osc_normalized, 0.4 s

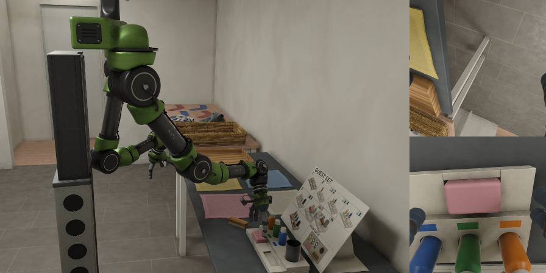R 592 -78 875, 0 0 -100, 6 100 0, 108, tips 0 -63 145, 12 61 147, -12 62 147. L 281 428 948, 33 35 -88, -94 6 -33, 126, tips 0 75 145, 12 -74 147, -12 -74 147. Base. Camera -13 -1257 1632, 28 92 -28, 96 -28 3

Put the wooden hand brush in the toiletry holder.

[-0.060, 0.262, 0.016, -0.001, 0.001, 0.351, -0.71, 0.000, 0.000, 0.000, 0.000, 0.000, 0.000, 0.000, 0.000, 0.000, 0.000, 0.000, 0.000, 0.000, 0.000, 0.000, -1.00, 0.000, 0.000, 0.000, 0.000, 0.000, 0.000, 0.000, 0.000, 0.000, 0.000, 0.000, 0.000]
